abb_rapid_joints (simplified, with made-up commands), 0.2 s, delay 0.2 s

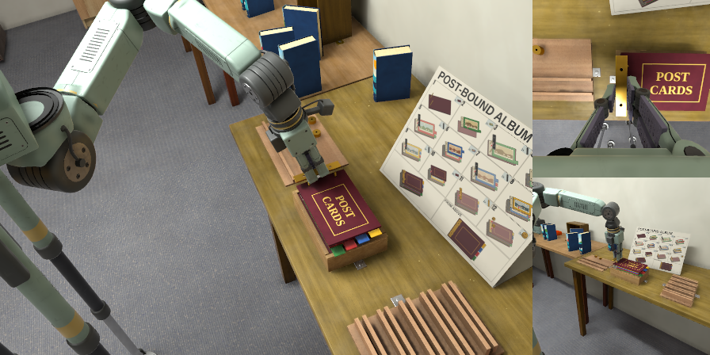R joints -39 110 89 124 87 75 -73, 648 -176 108, 25 -6 -97, -23 -97 0, 17. Torso joints 592. Camera 281 -781 817, 28 65 -71, 84 -53 -15
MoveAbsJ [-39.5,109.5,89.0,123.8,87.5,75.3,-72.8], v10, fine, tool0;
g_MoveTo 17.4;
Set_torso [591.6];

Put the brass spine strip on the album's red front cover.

MoveAbsJ [-37.4,109.2,90.1,122.6,88.3,75.0,-73.6], v50, fine, tool0;
g_MoveTo 0.0;
